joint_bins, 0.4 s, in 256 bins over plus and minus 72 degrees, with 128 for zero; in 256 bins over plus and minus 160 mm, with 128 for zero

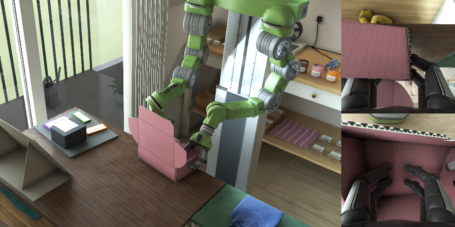R joints -14 -9 62 46 51 -119 -34, 506 -45 901, 1 18 -98, 0 98 18, 25, tips 19 -20 146, 18 21 147, -18 21 147, -18 -21 146. L joints -19 -40 56 85 6 -71 -50, 509 104 920, 67 -1 -75, 2 100 0, 22, tips 18 16 146, 18 -22 145, -18 -16 146, -18 13 144. Torso joints 785. Base. Camera 1646 826 1968, -69 -51 -51, -62 79 5

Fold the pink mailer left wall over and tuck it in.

128 128 128 128 128 128 128 67 128 128 128 128 128 128 128 128 128 128 128 128 128 128 128 128 128 128 128 0 128 119 122 128 138 123 128 140 119 128 116 119 128 128 128 128
